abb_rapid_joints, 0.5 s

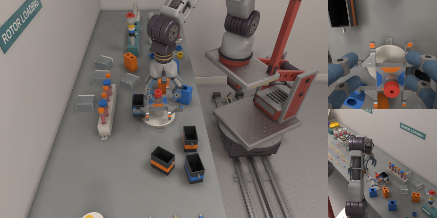R joints -22 29 96 0 55 47, 825 218 193, 0 0 -100, 91 -42 0, 62, tips 19 -39 146, 18 39 147, -18 39 146, -18 -39 146. Torso joints 376. Base. Camera 1157 858 785, -34 -65 -68, -89 46 0
MoveAbsJ [-22.4,29.3,95.5,-0.1,55.3,47.3], vmax, fine, tool0;
g_MoveTo 62.0;
Set_thumb [18.6,-39.1,146.1];
Set_index [18.4,38.9,146.6];
Set_middle [-18.4,38.7,146.2];
Set_ring [-18.4,-38.9,146.2];
Set_torso [376.0];
Set_base [0.0,0.0,0.0];

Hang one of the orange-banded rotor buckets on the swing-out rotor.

MoveAbsJ [-33.6,32.3,95.6,-0.1,52.3,57.9], vmax, fine, tool0;
g_MoveTo 62.4;
Set_thumb [18.6,-39.3,146.1];
Set_index [18.4,39.5,146.6];
Set_middle [-18.4,39.1,146.2];
Set_ring [-18.4,-39.2,146.2];
